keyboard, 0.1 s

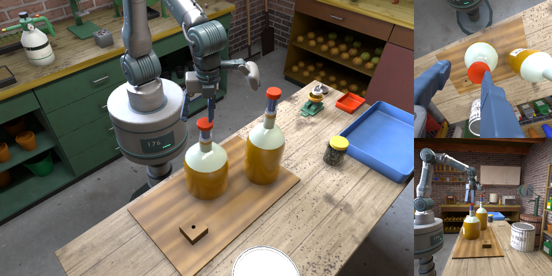R -7 588 708, 0 100 0, 100 0 6, 62. Camera 1813, -1 69 72, 100 2 0

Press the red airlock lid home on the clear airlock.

> a4 f4
